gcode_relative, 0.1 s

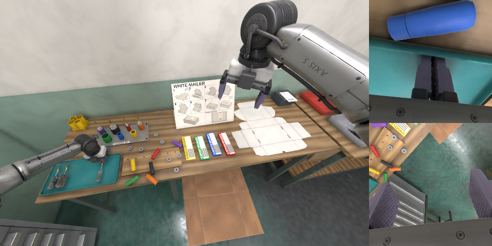R 582 19 491, 0 0 -100, 0 -100 0, 94. L 339 601 17, 0 -1 -100, 57 -82 0, 4. Camera 230 33 740, 59 27 -76, 42 -91 0

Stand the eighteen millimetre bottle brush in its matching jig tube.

T2 G91 G1 X0.0 Y0.1 Z4.1 A0.0 B0.0 C0.0 S0.3
